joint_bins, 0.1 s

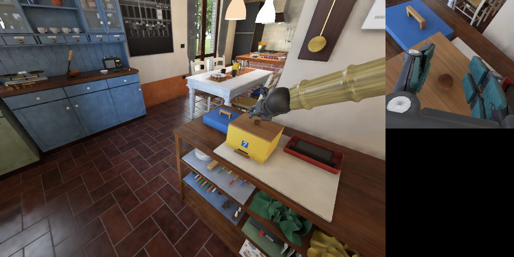R joints 143 23 38 113 62 36 98, 829 -50 215, 78 14 -61, 17 -99 -1, 56. Torso joints 535. Base. Camera 132 29 543, 78 29 -55, 35 -94 0

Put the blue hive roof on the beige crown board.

125 117 130 118 136 138 134 128 128 128 128 128
